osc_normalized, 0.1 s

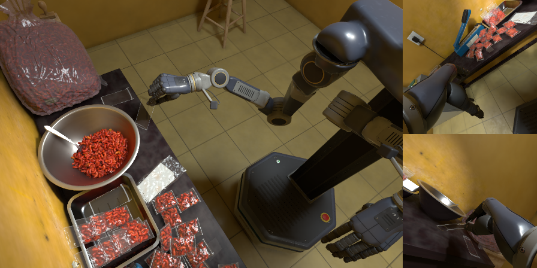R 505 -473 846, 74 -23 -63, 62 -10 78, 0, tips 14 38 126, 16 53 126, 6 43 71, -10 40 63, -22 40 57. L 305 135 928, 0 0 -100, -100 0 0, 96, tips 15 12 123, 21 -106 124, 4 -106 125, -13 -107 122, -28 -104 102. Camera 680 16 1520, -32 -39 -86, -84 54 7

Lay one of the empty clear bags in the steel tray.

[0.003, 0.096, 0.013, -0.004, 0.050, -0.067, 1.00, 0.000, 0.000, 0.000, 0.000, 0.000, 0.000, 0.000, 0.000, 0.000, 0.000, 0.000, 0.000, 0.000, 0.000, 0.000, 0.000, 0.000, 0.000, 0.000, 0.000, 0.000, -1.00, 0.000, 0.000, 0.000, 0.000, 0.000, 0.000, 0.000, 0.000, 0.000, 0.000, 0.000, 0.000, 0.000, 0.000, 0.000]
